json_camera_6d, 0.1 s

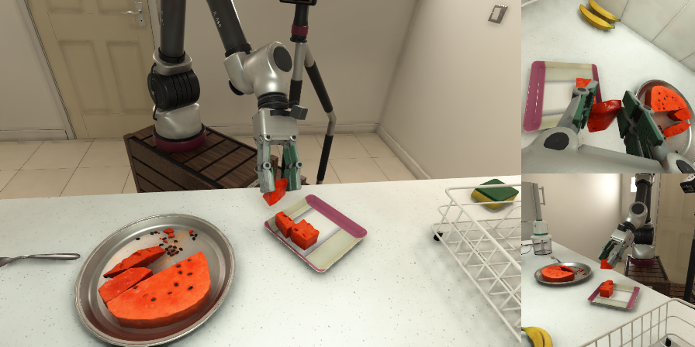R 39 18 604, 8 99 -11, -93 4 -36, 43. Camera 1412, 5 -80 -60
{"arm": {"position": [0.039, 0.018, 0.604], "rotation": [0.353, -0.131, -0.926, -0.932, 0.035, -0.360], "gripper": 0.043}}

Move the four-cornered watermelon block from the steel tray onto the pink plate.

{"arm": {"position": [0.082, 0.009, 0.628], "rotation": [0.379, -0.099, -0.920, -0.921, 0.050, -0.385], "gripper": 0.037}}
